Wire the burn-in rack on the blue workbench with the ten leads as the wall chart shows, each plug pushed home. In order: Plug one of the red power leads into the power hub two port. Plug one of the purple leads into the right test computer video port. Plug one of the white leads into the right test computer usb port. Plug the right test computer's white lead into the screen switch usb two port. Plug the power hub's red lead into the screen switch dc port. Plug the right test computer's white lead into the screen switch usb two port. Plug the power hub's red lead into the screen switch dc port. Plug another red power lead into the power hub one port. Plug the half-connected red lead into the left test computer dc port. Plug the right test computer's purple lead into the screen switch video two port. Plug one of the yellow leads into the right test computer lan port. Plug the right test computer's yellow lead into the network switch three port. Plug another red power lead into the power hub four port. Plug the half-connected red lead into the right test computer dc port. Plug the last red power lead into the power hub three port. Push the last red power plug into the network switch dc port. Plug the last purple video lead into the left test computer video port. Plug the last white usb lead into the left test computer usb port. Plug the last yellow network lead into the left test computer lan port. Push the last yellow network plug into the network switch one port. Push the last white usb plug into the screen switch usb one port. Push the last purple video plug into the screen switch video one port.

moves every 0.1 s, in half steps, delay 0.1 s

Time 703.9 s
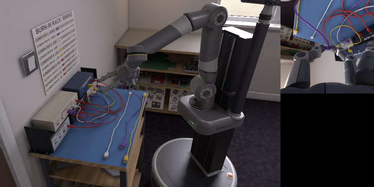C532 R476652512469583546412493454014t500482675i530624658m500518677r470626656e582558516

R446500396505464504500
R446502396504464506500
R446502396503464505500
R446502396503464505500
R445504398503464505500
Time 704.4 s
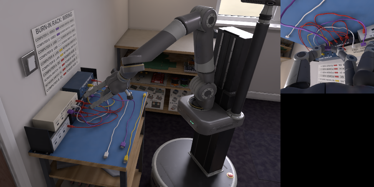C532 R461652483452580536432493427014t500482675i530624658m500518677r470626656e569560510

R447508400503466505500e448516485
R448512403502466507500
R449520407502466507500
R452526408500468506500
R452532415500470506500
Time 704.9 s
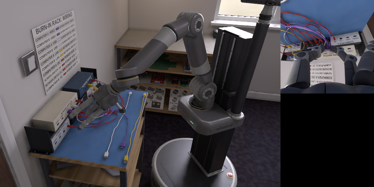C532 R445658453439577520461493408014t500482675i530624658m500518677r470626656e554566504

R454536417500470506500
R455538420500470506500
R456540422500470506500
R455546439501476504500
R454550460503484505500
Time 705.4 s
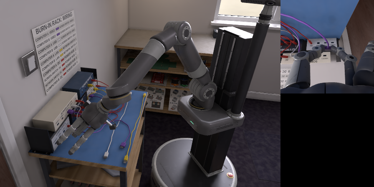C532 R434668433433574507483494402014t500482675i530624658m500518677r470626656e540575496

R458550482502490507500
R463546498503494505500
R468540506503498505500
R474532508
R486518504501500503500
